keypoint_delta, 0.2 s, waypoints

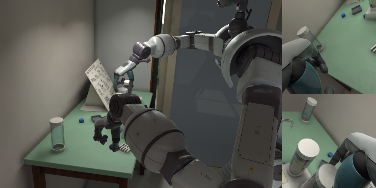R -80 458 1317, 0 100 0, -92 0 -39, 39, tips 21 16 153, 21 98 154, 9 54 89. L -105 529 809, 0 100 0, 74 0 -67, 18, tips 24 -31 133, 25 -86 136, 9 -54 93. Base. Camera 663, 2 34 94, 100 -6 0

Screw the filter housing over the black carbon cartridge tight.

R499499502488501509513500485t500501500i500499500m500501503 L500500500503500497497501503t500500500i500501499m500500500 B500500500
